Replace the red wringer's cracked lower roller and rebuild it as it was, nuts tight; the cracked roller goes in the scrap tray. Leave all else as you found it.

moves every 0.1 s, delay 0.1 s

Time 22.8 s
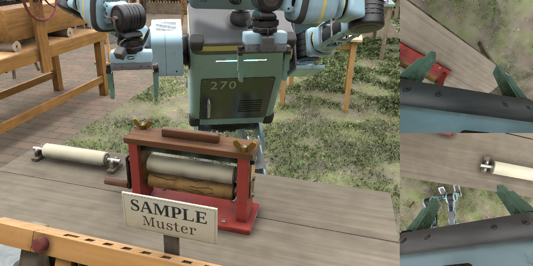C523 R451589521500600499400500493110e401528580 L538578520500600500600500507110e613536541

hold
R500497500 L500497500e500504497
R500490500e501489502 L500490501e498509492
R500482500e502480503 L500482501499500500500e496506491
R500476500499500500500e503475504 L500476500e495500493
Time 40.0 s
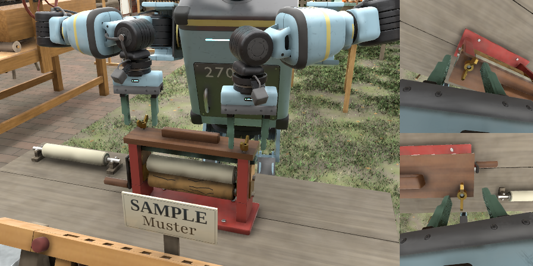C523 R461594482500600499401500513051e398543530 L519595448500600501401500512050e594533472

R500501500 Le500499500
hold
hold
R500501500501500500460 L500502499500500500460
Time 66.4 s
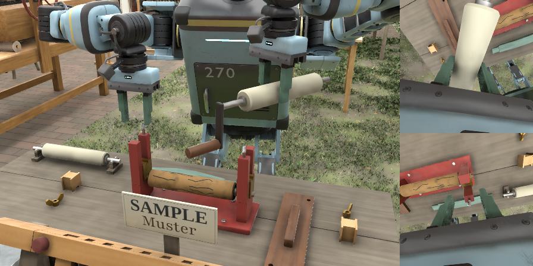C523 R459590473500600499405500532049e402539526 L537569449499600500437499578043e609520479

L558508481500480499500e539511512
L558508481500480500500e536511513
L556509481501480500500e532509514
L552510483501481500500e527509513
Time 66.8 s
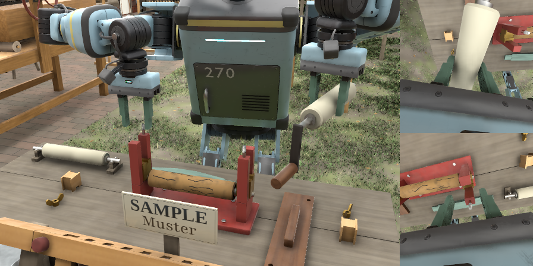C523 R459591473500600499405500532049e402540525 L562573441499600500416499555043e627525484

L536514488500485499500
L519517494500490499500
R499500501 L506510498500495500500
hold
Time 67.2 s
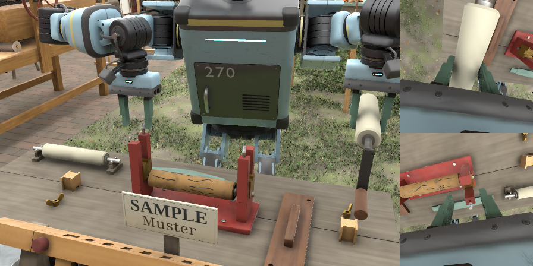C523 R459591473500600499405500532049e402540526 L579580435499600500406499534043e636529488

hold
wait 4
L499497501
hold
hold
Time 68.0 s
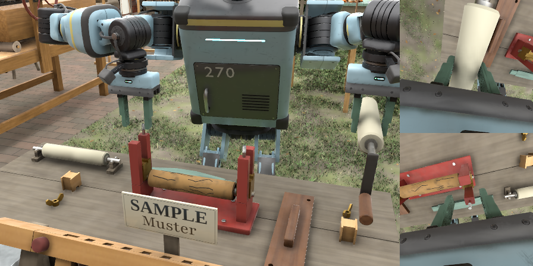C523 R459591473500600499405500532049e402540526 L579581435499600500405499533043e637530489

hold
R500514500
R499528500
R499537501
R500539501500501500500
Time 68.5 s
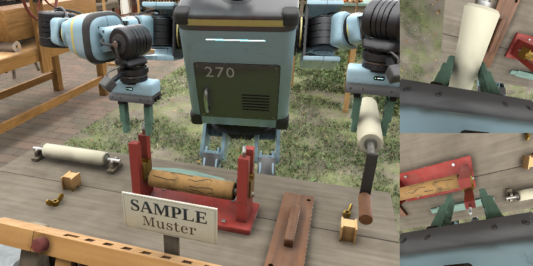C523 R459597473500600499405500532049e401543525 L579581435499600500406499533043e637530489

R500540501
R500536501e501514498
R500527500
R500518500500500500460
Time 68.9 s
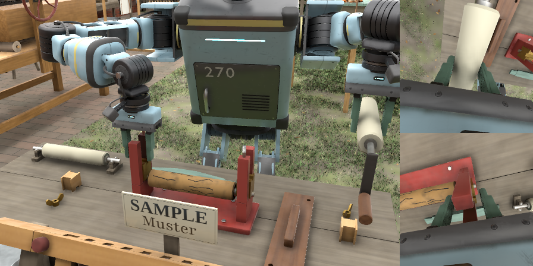C523 R459614473500600500406500533049e401551524 L579581435499600500406499533043e637530489

R500510501500500500460
R500504501500500499460
R500501500500500499467
hold
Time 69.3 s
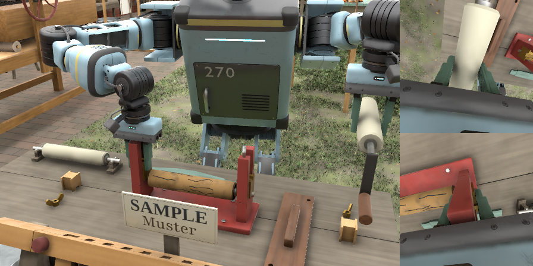C523 R459619473500600500406500533033e402553524 L579581435499600500406499533043e637530489

hold
hold
hold
R500486500
R500471500
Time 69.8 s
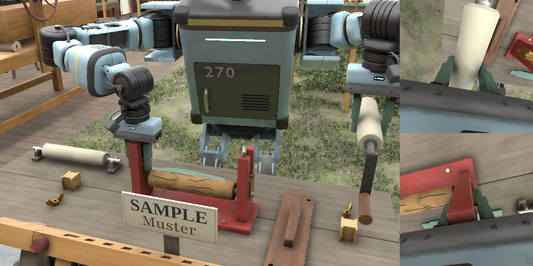C523 R459619473500600500406500533033e402553524 L579581435499600500406499533043e637530489

R500458500499500500500
R500454501e500478502
R500453500e502476501
R499454499e502480501
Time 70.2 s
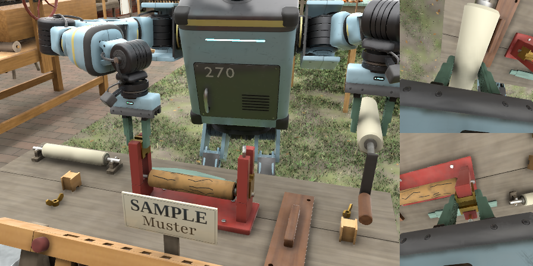C523 R459601473500600499406501533033e401546525 L579581435499600500406499533043e637530488

R497451498e502479502
R493452497500497500500e502480502
R485471493500481500500e499490504
R477500490500465500500e495506505
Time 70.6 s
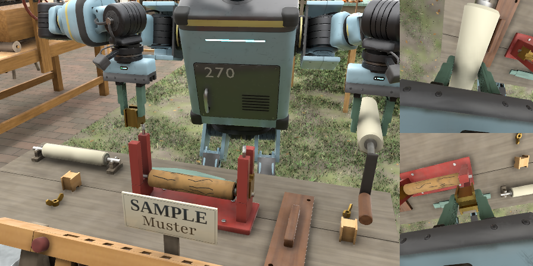C523 R457581472500600499404501528033e402537526 L579581435499600500406499533043e637530488

R470527487500458500500e493518504
R468542485500456500500e492523505
R467550485500455500500e493524505
R467551485499456500500e495522504
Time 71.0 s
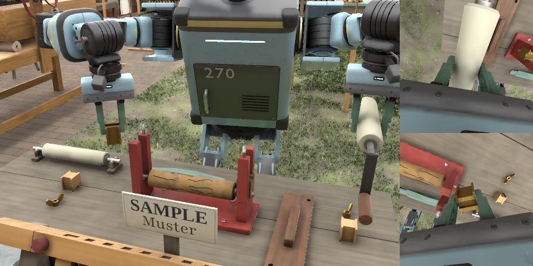C523 R444595466501600500406501465033e399543528 L579581435499600500406499533043e637530488

R468552486499456500500
R468552486500457501500
R472554488500461501500
R478552490499467500500
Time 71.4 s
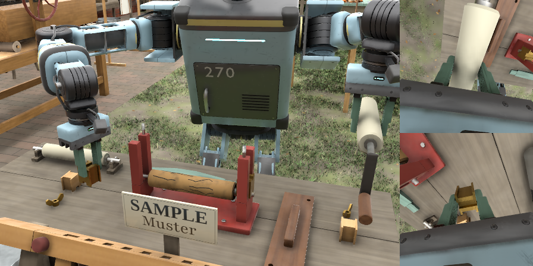C523 R430618459500600500446500416033e398554529 L579581435499600500406499533043e637530489

R486544494499480500500e504517496
R494533497e504512496
R499522499e503509497
R500514501e502506498
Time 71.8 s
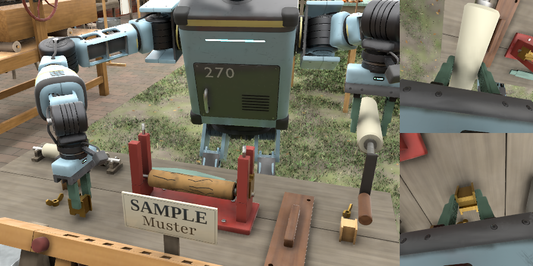C523 R425636457501600499468500405033e399562528 L579581435499600500406499533043e637530488

R500506501
hold
hold
hold
R500502501500500500516
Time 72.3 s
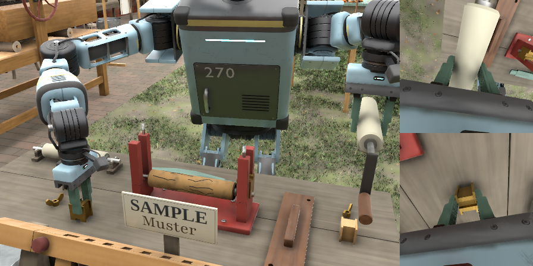C523 R425638457501600499467499405033e400563528 L579581435499600500406499533043e637530488

hold
hold
hold
R500497500
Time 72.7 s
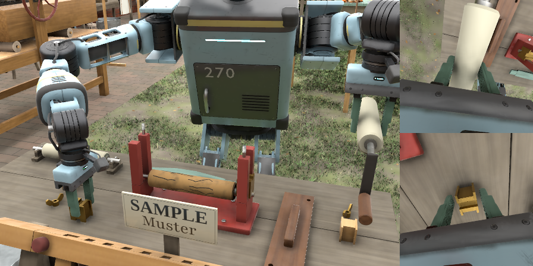C523 R425639457501600499467500405049e400564528 L579581435499600500406499533043e637530488

R500485500500499500500
R500469500500497500500
R500453500500492500500
R501444500500487500500e497475501
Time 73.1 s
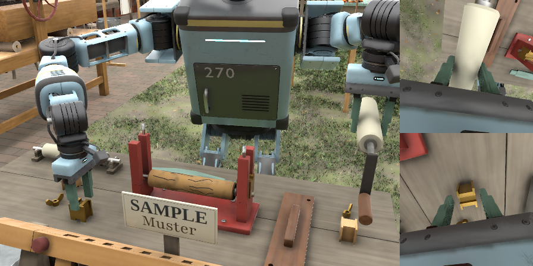C523 R425632457501600499469499405049e399561528 L579581435499600500406499533043e637530488

R507440499500484500500e500472498
R515441500501482501500
R531450500500478500500
R545461499500475500500
